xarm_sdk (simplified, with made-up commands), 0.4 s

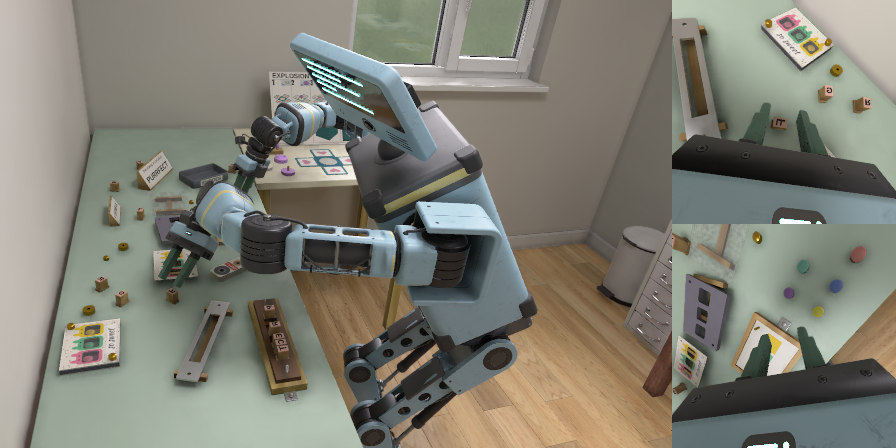R 491 -380 78, 36 5 -93, -54 -80 -25, 38. L 619 56 67, 43 56 -71, 79 -61 0, 38. Base. Camera 410 1089 803, -13 -86 -48, -99 10 10
right.set_servo_cartesian([491.0, -379.7, 78.0, -165.1, -15.2, -38.0])
right.set_gripper_position(292)
left.set_servo_cartesian([619.3, 56.1, 67.2, -179.9, -45.0, 52.1])
left.set_gripper_position(292)
base.move(0.0, 0.0, 0.0)

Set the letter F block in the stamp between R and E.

right.set_servo_cartesian([509.7, -504.0, 77.8, -172.7, -10.9, -64.1])
left.set_servo_cartesian([620.4, 54.9, 63.1, -180.4, -45.1, 52.8])
base.move(0.0, 0.1, 0.0)
